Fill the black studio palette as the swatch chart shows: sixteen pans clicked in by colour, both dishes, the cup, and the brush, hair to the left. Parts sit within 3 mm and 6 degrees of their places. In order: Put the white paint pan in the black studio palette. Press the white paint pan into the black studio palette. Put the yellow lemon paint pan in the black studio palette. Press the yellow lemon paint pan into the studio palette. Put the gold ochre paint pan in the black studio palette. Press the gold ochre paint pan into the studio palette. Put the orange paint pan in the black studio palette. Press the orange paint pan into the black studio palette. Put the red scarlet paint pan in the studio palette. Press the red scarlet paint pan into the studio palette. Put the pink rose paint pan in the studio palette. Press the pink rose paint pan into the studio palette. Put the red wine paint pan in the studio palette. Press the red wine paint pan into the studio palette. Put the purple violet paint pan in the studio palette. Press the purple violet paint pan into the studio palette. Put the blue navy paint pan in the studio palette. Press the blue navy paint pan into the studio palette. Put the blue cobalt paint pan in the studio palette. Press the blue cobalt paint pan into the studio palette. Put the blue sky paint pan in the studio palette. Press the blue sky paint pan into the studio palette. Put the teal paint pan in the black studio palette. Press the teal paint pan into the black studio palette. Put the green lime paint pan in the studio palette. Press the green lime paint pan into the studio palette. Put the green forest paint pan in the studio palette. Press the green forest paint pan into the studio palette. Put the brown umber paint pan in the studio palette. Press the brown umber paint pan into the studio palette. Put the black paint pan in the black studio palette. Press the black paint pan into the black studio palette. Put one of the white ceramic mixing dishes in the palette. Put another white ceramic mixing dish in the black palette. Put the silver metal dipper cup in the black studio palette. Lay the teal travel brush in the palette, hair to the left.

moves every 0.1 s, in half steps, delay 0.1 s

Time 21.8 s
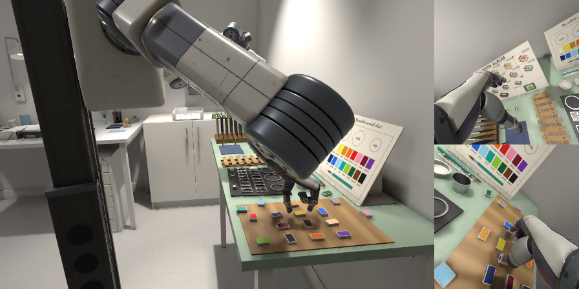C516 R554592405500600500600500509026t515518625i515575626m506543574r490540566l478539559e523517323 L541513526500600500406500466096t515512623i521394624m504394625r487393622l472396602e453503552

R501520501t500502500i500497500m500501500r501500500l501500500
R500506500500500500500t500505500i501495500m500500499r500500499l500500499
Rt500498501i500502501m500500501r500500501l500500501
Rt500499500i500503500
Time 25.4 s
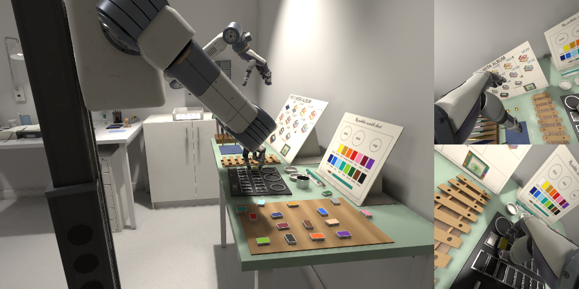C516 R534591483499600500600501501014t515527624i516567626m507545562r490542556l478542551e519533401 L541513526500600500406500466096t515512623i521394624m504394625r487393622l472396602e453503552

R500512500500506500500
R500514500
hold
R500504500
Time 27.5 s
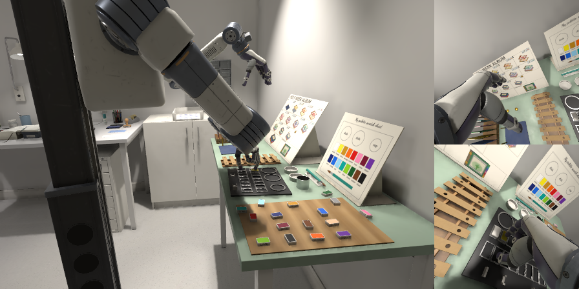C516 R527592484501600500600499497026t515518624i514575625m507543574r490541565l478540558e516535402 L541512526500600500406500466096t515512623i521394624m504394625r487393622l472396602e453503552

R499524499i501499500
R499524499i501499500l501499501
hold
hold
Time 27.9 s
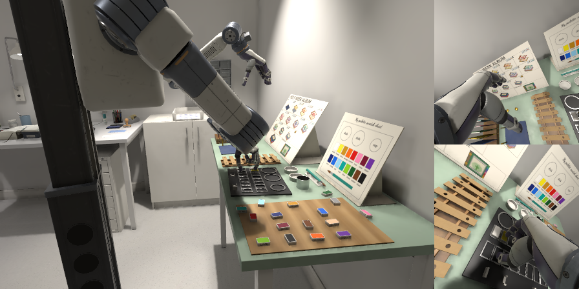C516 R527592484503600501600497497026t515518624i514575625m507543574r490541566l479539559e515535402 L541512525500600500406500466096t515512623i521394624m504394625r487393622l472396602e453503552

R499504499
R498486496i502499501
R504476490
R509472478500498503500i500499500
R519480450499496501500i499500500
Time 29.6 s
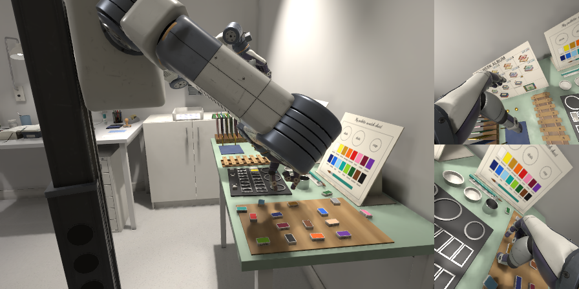C516 R550587426501600500599499512026t515518624i515574626m507544574r490541566l479539560e529523341 L542513526500600500406500466096t515512623i521394624m504394625r487393622l472396602e453503552

R512528470
R504520490
R501508499
hold
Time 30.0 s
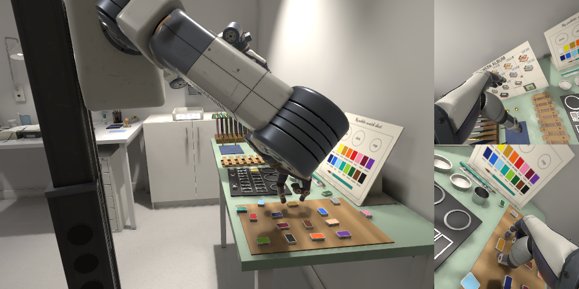C516 R553592418500600500599500514026t515518624i515574626m507544574r490541566l479539560e527521333 L541513526500600500406500466096t515512623i521394624m504394625r487393622l472396602e453503552

hold
R501512501t500501500i500499500
R501522501499500501500t500505499i500495499r500500499l500500499
R499518501t500503500i500497500r500499500l501500500
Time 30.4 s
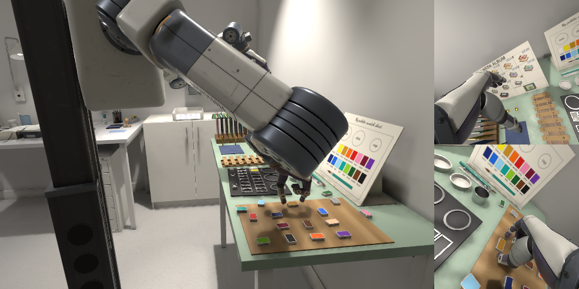C516 R553593418501600500599499514025t515518624i515574626m507544574r490541566l479539560e526522334 L541513526500600500406500466096t515512623i521394624m504394625r487393622l472396602e453503552

R499506501t500504499i500496499l500500499
Rt500499500i500501500r500500501l500500501
Rt500500501
Rt500504501i500496501
Rt500501500i500499500
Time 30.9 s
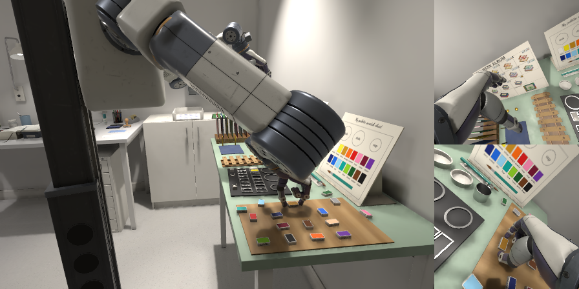C516 R553595418500600500599500514021t515521624i515571625m507544574r490540566l479539560e526522335 L541513526500600500406500466096t515512623i521394624m504394625r487393622l472396602e453503552

Rt500506499i500494499m500500499r500500498l500500498
Rt500506500i500494500m500500501r500500499l500500499
Rt500504500i500497500
Rt500501500i500499500m500500501
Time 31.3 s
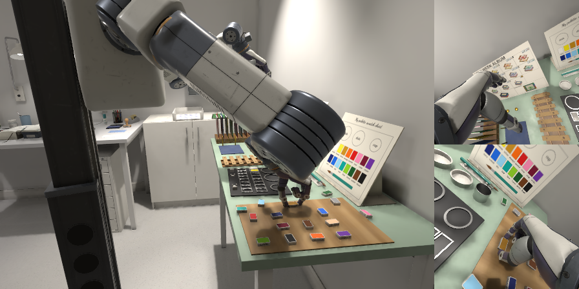C516 R553595418500600500599500514015t515525624i515568625m507543573r490540565l478539559e526522335 L541513526500600500406500466096t515512623i521394624m504394625r487393622l472396602e453503552

Rt500505498i501495498m500500498r500500499l501500499
Rt500507498i501493498m500500497r500500497l501500497
R500498500t500509498i501491498m500500497
R499484504t501509498m500500497r500500497
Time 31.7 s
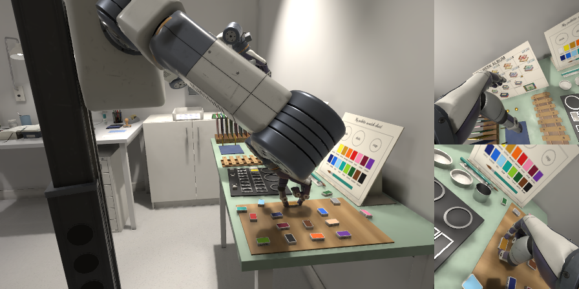C516 R553595418500600500599500514014t515526624i515567625m507544572r490540564l479539557e526522334 L541513526500600500406500466096t515512623i521394624m504394625r487393622l472396602e453503552

R496468513500502500500m500500497r500500497l501501498
R487462543500504500500m500500497l501501498e517504535
R476468576500506500500m500500497r500500497l500501498e520518570
R467482600500506500500e515532596
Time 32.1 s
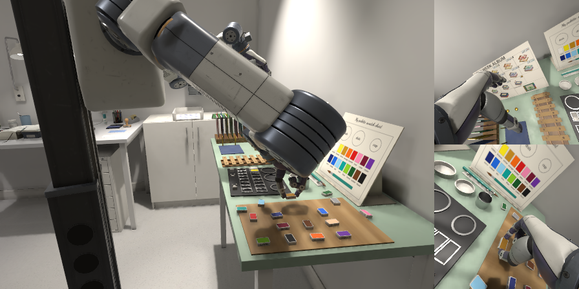C516 R551589424500600500599500512014t515526624i515567625m507544569r490540560l479540554e528522337 L541513525500600500406500466096t515512623i521394624m504394625r487393622l472396602e453503552

R464494609500506500500m500500497r500501497l500500498e507538610
R463500610500506500500e502536616
R464498609500506500500m500500497l500501498e493530616
R463498610500508500500e485524619
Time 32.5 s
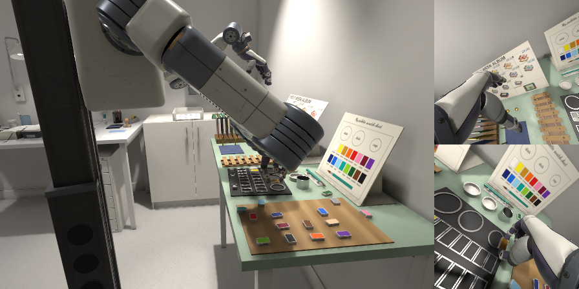C516 R544588447500600500600500508014t515527624i515567625m507544566r490541558l479540552e530529359 L541513526500600500406500466096t515512623i521394624m504394625r487393622l472396602e453504552

R463500610500508500500m500501498r499501499e478518618
R464504606500506500500e472512613
R467508597500506500500e470508603
R477514569m500501499r500501499l500501499
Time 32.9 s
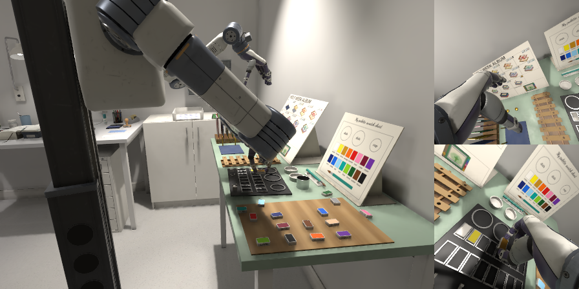C516 R536588469499600500600501503014t515527624i515567625m507545563r490542557l478541551e525533383 L541513526500600500406500466096t515512623i521394624m504394625r487393622l472396602e453503552

R487518540501502499500
R495514514
hold
R501502499
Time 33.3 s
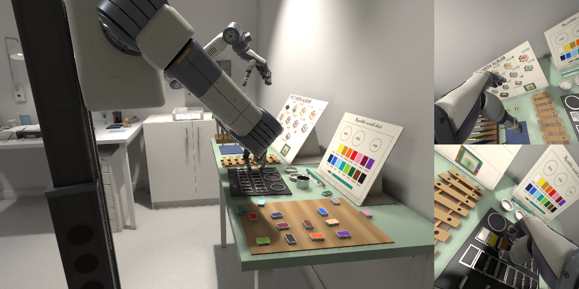C516 R534591477500600500600500501015t515526624i515567625m507545563r490542556l478542551e521534394 L541513526500600500406500466096t515512623i521394624m504394625r487393622l472396602e453504552

hold
R500502500
R500506500500502500500
R501510499
R500512500
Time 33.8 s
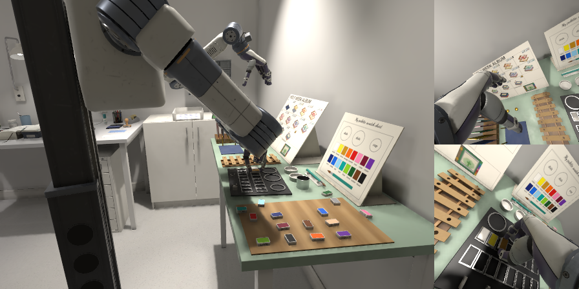C516 R534592477500600500600500500015t515526624i515567625m507545563r490542556l478542551e521535394 L541513526500600500406500466096t515512623i521394624m504394625r487393622l472396602e453504552

R500514500
R500510500
hold
hold
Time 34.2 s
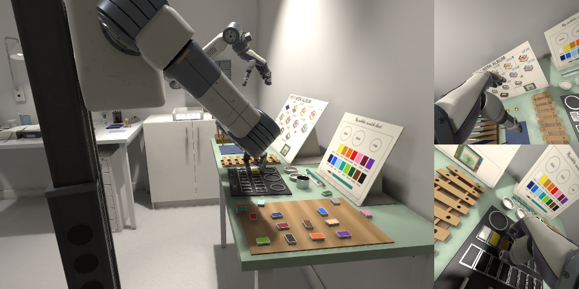C516 R534594477500600500600500500015t515526624i515567625m507545563r490542556l478542551e520535394 L541513526500600500406500466096t515512623i521394624m504394625r487393622l472396602e453504552

R500500500t500506499i501494499r500501500
Rt500502500i500498500r500501500
R500498500t500499500i500501500r500499500
R500496500t500497500i500503500r500499500
R500488500t500495500i500505500
R497482500t500494500i500506500m500499505r500499504l500498504
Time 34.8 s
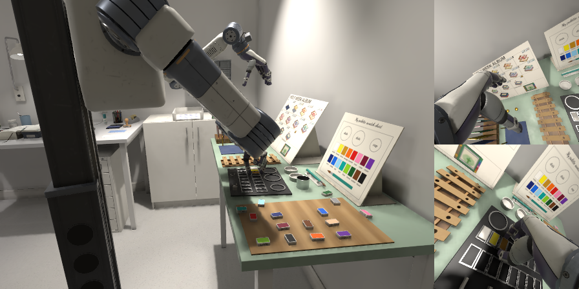C516 R534593477500600500600500500017t515525624i515569625m507545563r490542556l478542551e520535394 L541513526500600500406500466096t515512623i521394624m504394625r487393622l472396602e453504552

R484484499m500498507l500499503
R472492498m499499508r500499507l501498506
R467500500m499500506l500499502
R473506500m500500505r500500504l501498503
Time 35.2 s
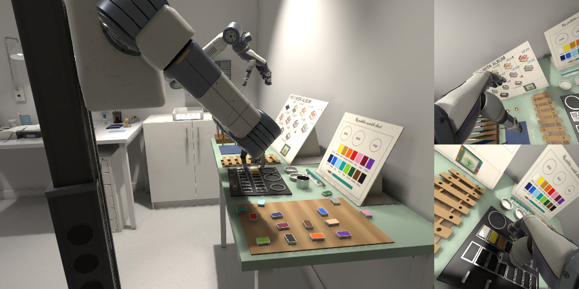C516 R531591477500600500600500500025t515519624i515575625m507544569r490541560l478541554e520536394 L542513526500600500406500466096t515512623i521394624m504394625r487393622l472396602e453504552

R483512501m500500502r500500502l501499503e496502504
R494518500m500500502r500500502e497500503
R497522500r500500502
R499526499l500500501
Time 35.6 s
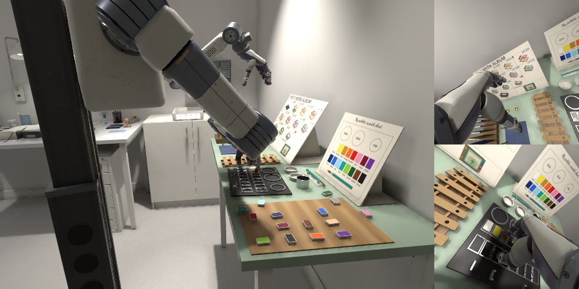C516 R527592477501600500600499500025t515519624i514575625m506544573r490541565l479539558e519536395 L541513526500600500406500466096t515512623i521394624m504394625r487393622l472396602e453503552

R499524499
R499524499
Ri501500501
Ri502500501
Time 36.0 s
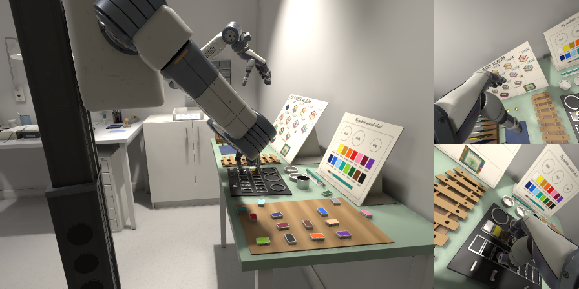C516 R527592477503600501600497500025t515519624i514575625m506544574r490541566l479539559e518536395 L541512525500600500406500466096t515512623i521394624m504394625r487393622l472396602e453503552

R499520499
R499506499i502500502
R500488497
R504478490
R508474480i500499500
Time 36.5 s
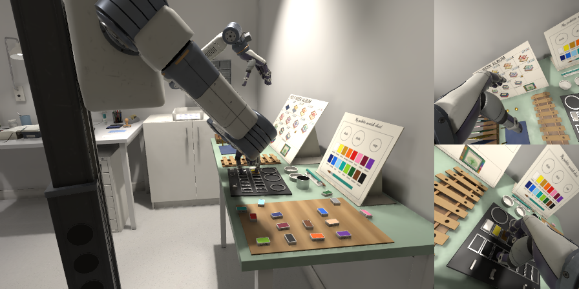C516 R527591476501600500600499500026t515519624i516576626m506544574r490541566l479539559e518537395 L541513526500600500406500466096t515512623i521394624m504394625r487393622l472396602e453504552

R515480451i499499499e524492454
R523488426e528494428
R529494407i499500499e528494408
R530498400e525492400
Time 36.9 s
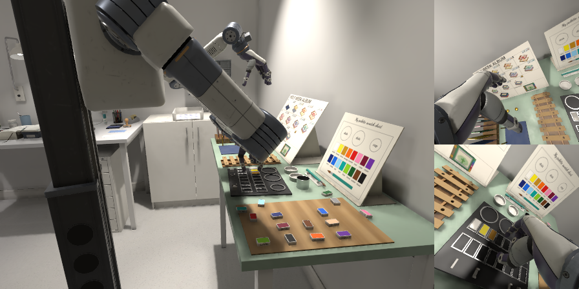C516 R530587467500600500600500500025t515519624i515574626m506544574r490541566l479539559e523535385 L541513526500600500406500466096t515512623i521394624m504394625r487393622l472396602e453503552

R530500400e519488397
R530502397e514484396
R529500398e509478396
R530500397e503472397
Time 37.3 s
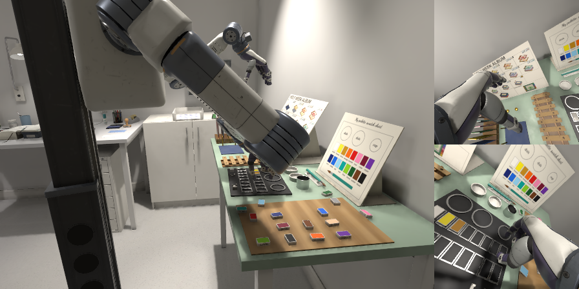C516 R536587446500600500600500500025t515519624i515575625m506544574r490541566l479539559e527533364 L541513526500600500406500466096t515512623i521394624m504394625r487393622l472396602e453503552

R530500400e498468400
R532502398e493462398
R530502400e488458401
R530500397e484452403
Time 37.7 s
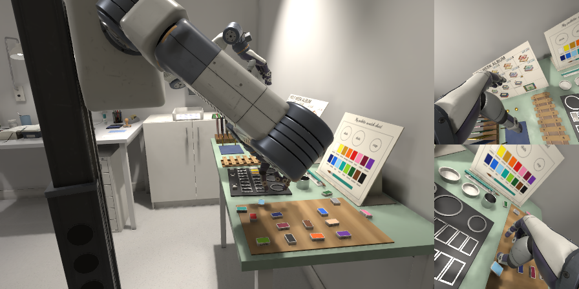C516 R543587424500600500600500500025t515519624i515575625m506544574r490541566l479539559e527526342 L541513526500600500406500466096t515512623i521394624m504394625r487393622l472396602e453503552

R530500397e478448406
R530500397e473446412
R530500400e470444418
R530502400e467442423
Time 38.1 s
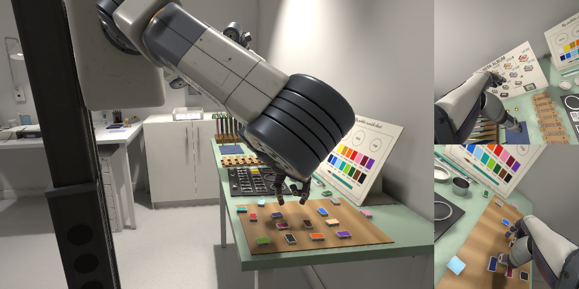C516 R549587403500600500600500500025t515519624i515575625m506544574r490541566l479539559e522516322 L541513526500600500406500466096t515512623i521394624m504394625r487393622l472396602e453503552

R529506404
R525514417
R518522443
R509528473
